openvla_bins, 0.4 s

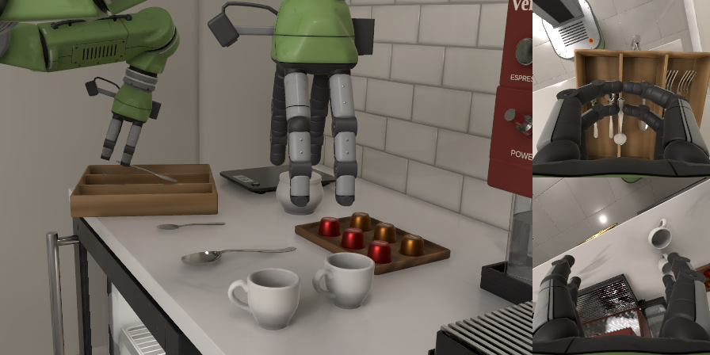R 38 -8 573, -2 97 24, -10 -24 97, 126, tips 18 -74 147, 18 74 147, -18 74 147, -18 -74 147. L -285 -27 1180, -33 93 17, -15 -23 96, 0, tips 18 8 130, 18 -5 130, -18 -10 131, -18 10 131. Camera 340, 2 -97 -24

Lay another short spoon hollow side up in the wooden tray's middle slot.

128 128 128 128 128 128 255 128 128 128 128 128 128 128 128 128 128 128 128 119 125 139 127 127 128 0 128 128 128 128 128 128 128 128 128 128 128 128
